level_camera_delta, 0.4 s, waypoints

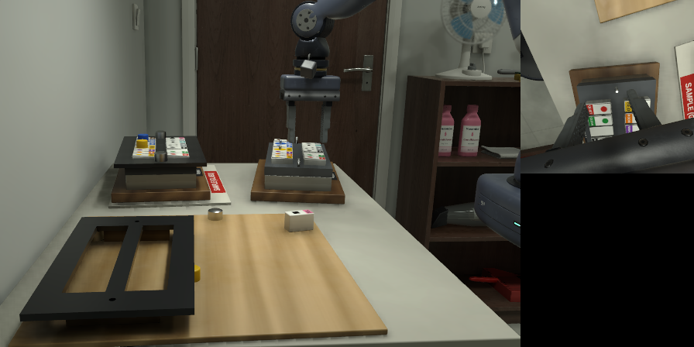R 99 175 1064, 0 100 0, -99 0 -15, 56. Base. Camera 308, 1 23 97, 100 -2 0

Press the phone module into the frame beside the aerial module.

R480507358500484499500 B500500500
